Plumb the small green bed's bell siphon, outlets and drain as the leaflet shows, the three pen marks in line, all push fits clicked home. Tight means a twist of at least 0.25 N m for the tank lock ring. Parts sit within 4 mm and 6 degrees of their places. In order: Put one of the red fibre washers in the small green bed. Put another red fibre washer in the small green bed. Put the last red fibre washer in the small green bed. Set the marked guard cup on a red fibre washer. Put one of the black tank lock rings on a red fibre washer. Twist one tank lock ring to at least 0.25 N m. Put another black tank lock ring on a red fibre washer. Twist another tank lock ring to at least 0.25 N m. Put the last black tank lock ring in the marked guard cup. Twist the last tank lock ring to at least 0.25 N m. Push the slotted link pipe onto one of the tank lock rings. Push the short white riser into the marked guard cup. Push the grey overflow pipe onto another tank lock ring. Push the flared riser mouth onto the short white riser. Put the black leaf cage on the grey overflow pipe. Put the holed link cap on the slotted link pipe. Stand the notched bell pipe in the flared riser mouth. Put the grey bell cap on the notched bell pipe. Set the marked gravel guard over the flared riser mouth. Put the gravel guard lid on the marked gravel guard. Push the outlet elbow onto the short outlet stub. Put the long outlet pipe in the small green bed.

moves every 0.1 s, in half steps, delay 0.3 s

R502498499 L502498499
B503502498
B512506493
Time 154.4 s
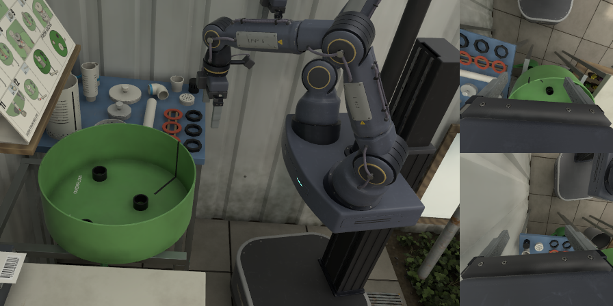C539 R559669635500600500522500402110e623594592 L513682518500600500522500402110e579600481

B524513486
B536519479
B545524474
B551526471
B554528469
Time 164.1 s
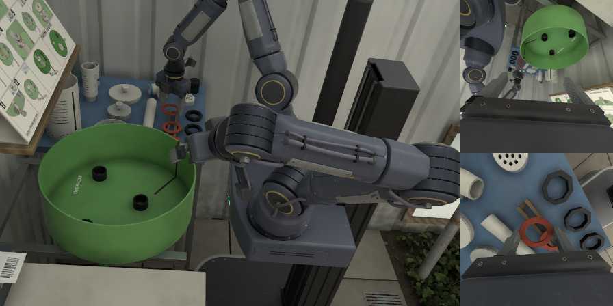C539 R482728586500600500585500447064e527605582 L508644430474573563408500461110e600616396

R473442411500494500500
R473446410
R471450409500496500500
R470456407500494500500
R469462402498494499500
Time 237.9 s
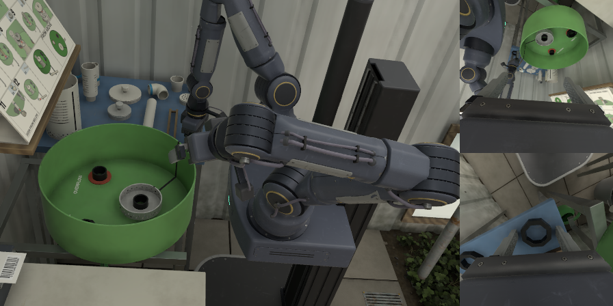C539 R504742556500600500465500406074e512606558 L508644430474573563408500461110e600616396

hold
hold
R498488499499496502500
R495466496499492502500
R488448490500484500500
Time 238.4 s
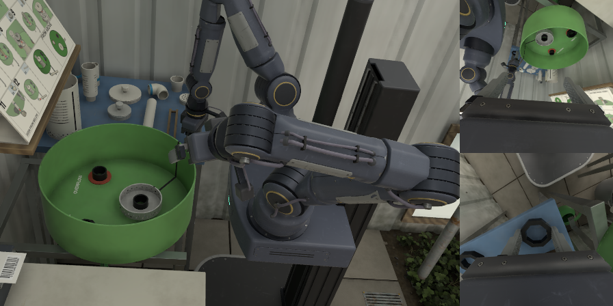C539 R504742556501600500465501406055e512606558 L508644430474573563408500461110e600616396

R483442487500474500500
R476442483500466500500
R472442480500462500500
R470444479500462500500
R469444479500464500500
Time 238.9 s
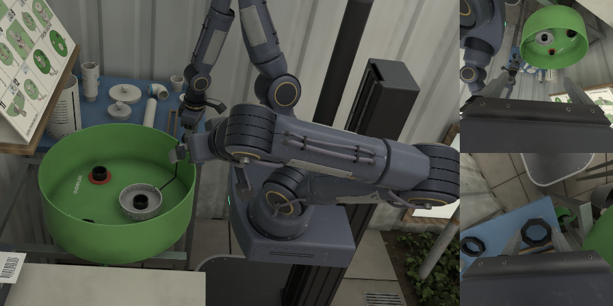C539 R500730553500600500483500401055e527598563 L508644430474573563408500461110e600616396

R467446478500462500500
R467448476500462500500
R465448476500462500500
R463450475500464500500
R460454472500462500500
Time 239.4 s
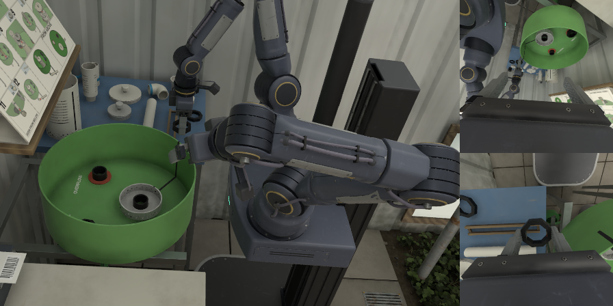C539 R492716548500600501515501401055e536595567 L508644430474573563408500461110e600616396

R459458470498462499500
R457462469500464500500
R453466468500464500500
R451474466500462500500
R449482465500462500500
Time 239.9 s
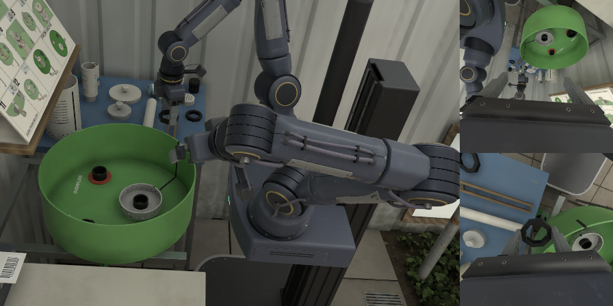C539 R482704540500600500548500412055e535595566 L508644430474573563408500461110e600616396

R448490465500464500500
R444498464499464502500
R446508464499464502500
R448516465499462502500
R451524466500462500500
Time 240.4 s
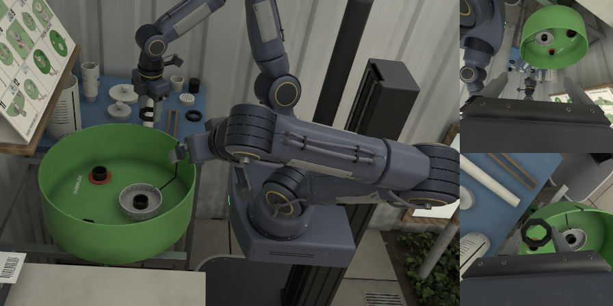C539 R468699531501600501575500434055e524599562 L508644430474573563408500461110e600616396

R453530466500462500500
R457536469500464500500
R460542472498462501500
R463546475498462501500
R465550476499462502500
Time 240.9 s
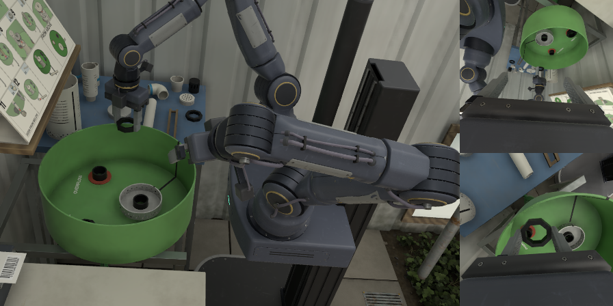C539 R454705521501600501593500464055e509607556 L507644430474573563408500461110e600616396

R469550479499464502500
R470552479499464502500
R472556480500464500500
R476556483500464500500
R482554489500470500500
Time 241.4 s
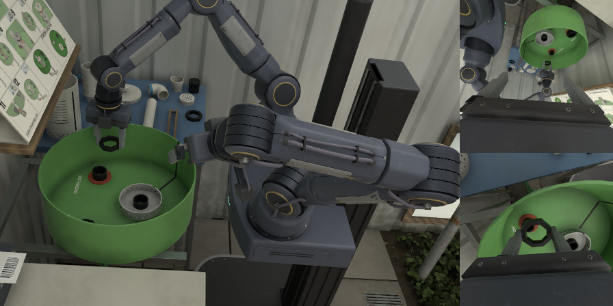C539 R443720514500600500600500501055e497618552 L508644429474573563408500461110e600616396

R490548493499482502500
R495534496499492502500
R498514499
hold
R501498502
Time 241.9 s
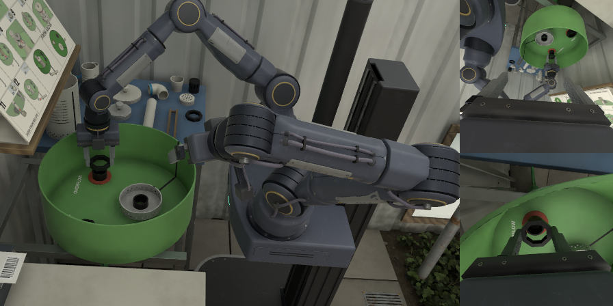C539 R439733510500600500597500523055e489628549 L507644429474573563408500461110e600616396

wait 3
R504498501
hold
hold
R501498502
hold
